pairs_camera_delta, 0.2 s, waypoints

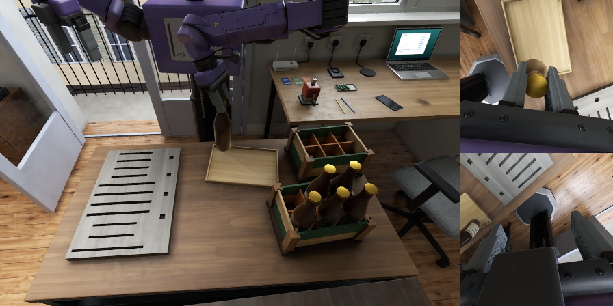R -390 -265 582, 0 66 75, -90 -32 28, 94. L -20 -149 696, 34 74 58, -47 66 -58, 28. Base. Camera 669, 0 -66 -75

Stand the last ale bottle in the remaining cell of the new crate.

R: position x=+1 y=-1 z=+0 rotation rx=+0.0 ry=-0.5 rz=-0.6 | L: position x=+22 y=-10 z=-54 rotation rx=+0.0 ry=-0.1 rz=-0.6 grip=-28 | base forward=+0 left=+0 turn_left=+0.0
